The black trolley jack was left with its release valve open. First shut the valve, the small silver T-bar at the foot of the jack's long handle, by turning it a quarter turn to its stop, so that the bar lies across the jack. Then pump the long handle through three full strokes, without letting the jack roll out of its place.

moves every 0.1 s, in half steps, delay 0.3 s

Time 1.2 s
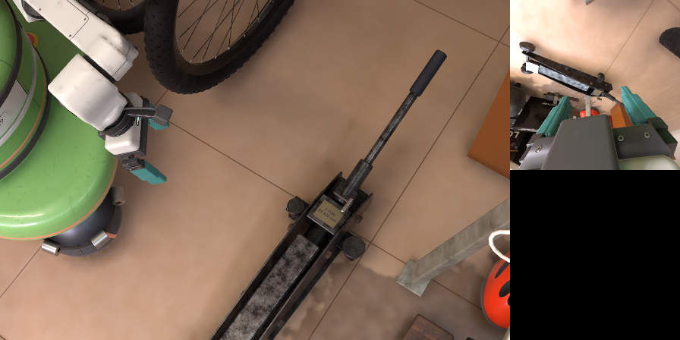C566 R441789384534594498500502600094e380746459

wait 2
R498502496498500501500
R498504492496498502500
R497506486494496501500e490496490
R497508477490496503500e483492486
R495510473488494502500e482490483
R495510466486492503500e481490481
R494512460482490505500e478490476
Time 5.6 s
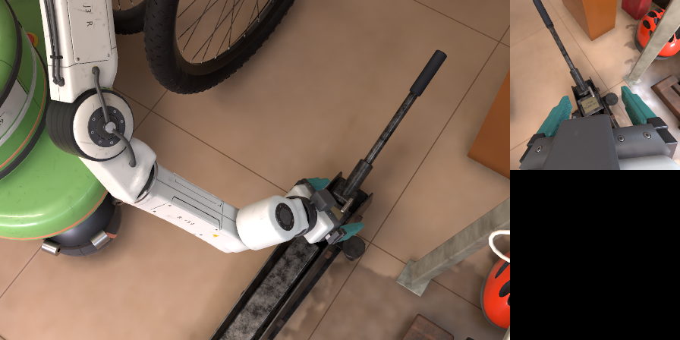C566 R520824373551575542562502421094e431723366

R502502512496478502500
R502502508496484502500
R501502506498490501500
R499500503498496501500
hold
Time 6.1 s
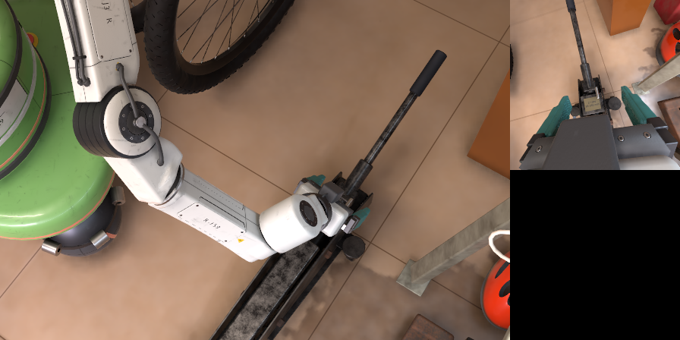C566 R521825377539578548578500437094e439722366

hold
hold
R500506500e501508502
R500520500e501524502
R500536500e502538504
R500544500e504544503
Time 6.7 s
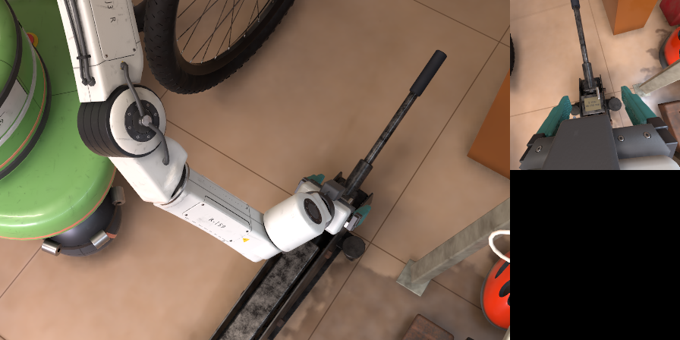C566 R521825377538579548579500439094e440722366

R500538500e502540499
R500526500e497528495
hold
hold
hold
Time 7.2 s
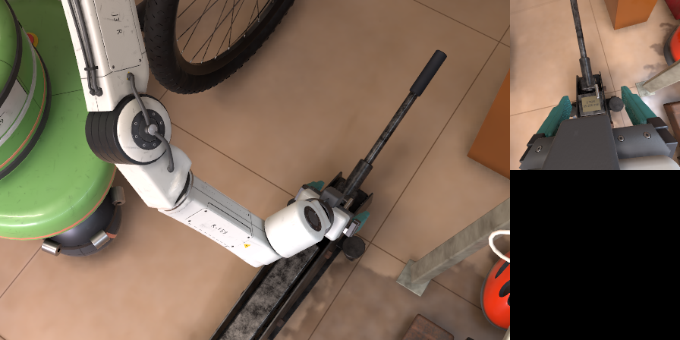C566 R521835377538579548579500439094e440732366

hold
hold
R501504502500498500460
R502508504500500500460
R505514504500500500460
R507520505500500500460
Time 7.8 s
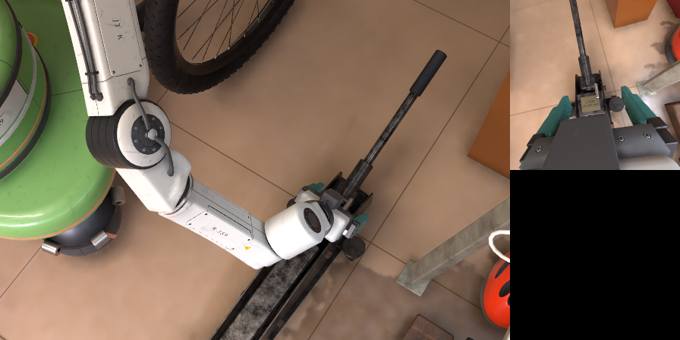C566 R521836377538579548579500439094e440732366

R508528507500502500460
R508532507500502500460
R509534509
R509532509
R508528511
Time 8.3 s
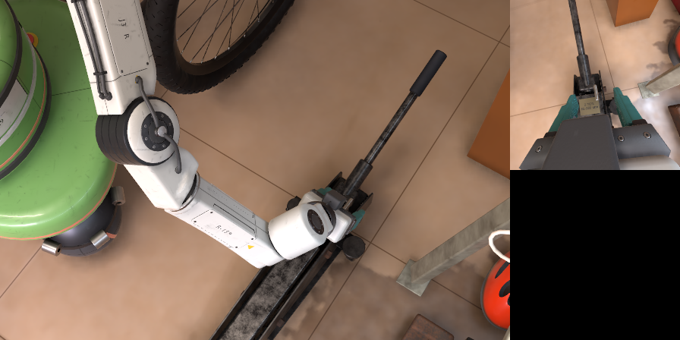C566 R522841379538579549579500438058e444737371

R508524511
R507516508
R505510504
hold
hold
